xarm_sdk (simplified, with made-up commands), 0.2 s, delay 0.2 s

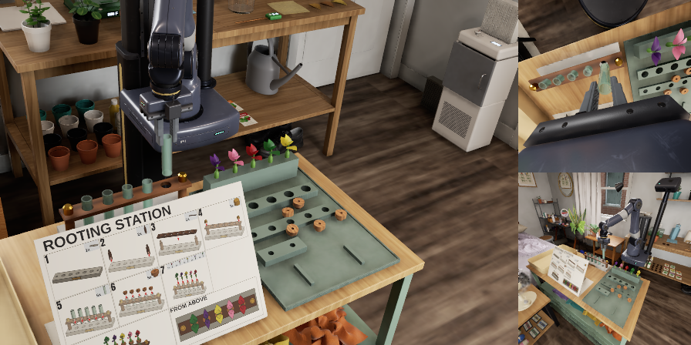R 407 -192 229, -2 1 -100, -1 100 1, 24. Base. Camera 1536 -715 1019, -67 47 -58, 53 85 8
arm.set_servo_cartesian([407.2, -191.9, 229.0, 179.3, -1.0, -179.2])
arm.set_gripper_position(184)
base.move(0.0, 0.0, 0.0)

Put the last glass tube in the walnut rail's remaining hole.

arm.set_servo_cartesian([407.5, -193.8, 211.3, 179.5, -1.0, -179.2])
arm.set_gripper_position(0)
